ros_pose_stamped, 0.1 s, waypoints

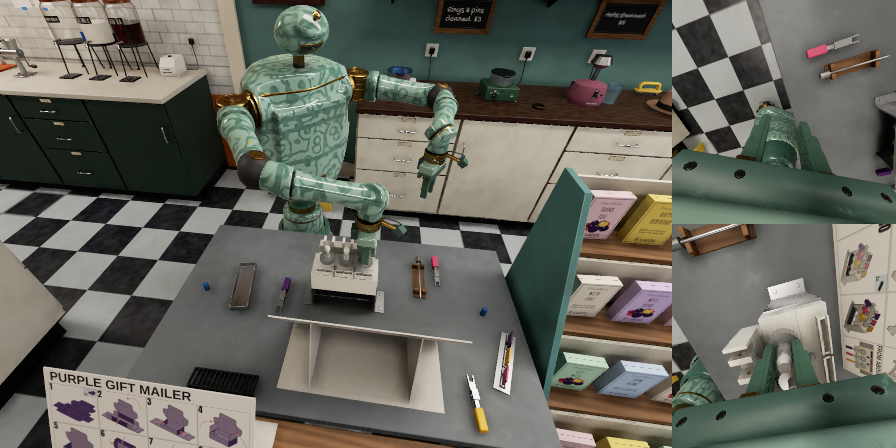R 553 -124 179, 0 0 -100, 69 -72 0, 21. L 491 199 238, 0 -1 -100, 25 -97 0, 34. Base. Camera 1007 -582 858, -60 46 -66, 61 80 1
right_pose: {position: {x: 0.5530, y: -0.1236, z: 0.1791}, orientation: {x: 0.929, y: 0.371, z: -0.001, w: 0.000}}
right_gripper: {position: 0.0211}
left_pose: {position: {x: 0.4907, y: 0.1989, z: 0.2377}, orientation: {x: 0.992, y: 0.128, z: -0.002, w: 0.002}}
left_gripper: {position: 0.0340}
base: {forward: 0.0000, left: 0.0000, turn_left: 0.000}

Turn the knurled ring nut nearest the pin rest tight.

right_pose: {position: {x: 0.5527, y: -0.1237, z: 0.1754}, orientation: {x: 0.998, y: -0.063, z: -0.001, w: 0.000}}
left_pose: {position: {x: 0.4913, y: 0.1989, z: 0.2374}, orientation: {x: 0.991, y: 0.130, z: -0.002, w: 0.006}}
base: {forward: -0.0002, left: 0.0000, turn_left: 0.000}
